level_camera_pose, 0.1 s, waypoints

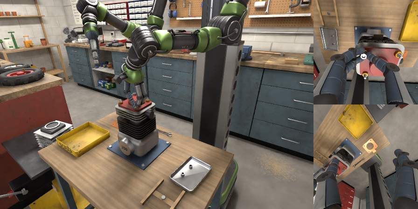R -282 164 834, 0 100 0, -28 0 96, 126, tips 0 -75 146, 12 74 147, -12 74 147. L -94 296 626, 0 100 -3, -76 1 65, 2, tips 0 9 145, 12 -11 146, -12 -11 147. Base. Camera 549, -2 44 90, 100 4 0
R429541458500600500472500596126t500500500i500500500m500500500 L476574406500600497424501565002t500500500i500500500m500500500 B500500500

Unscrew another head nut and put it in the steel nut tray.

L476574407500600499404500526000t500488494i500508497m500513495
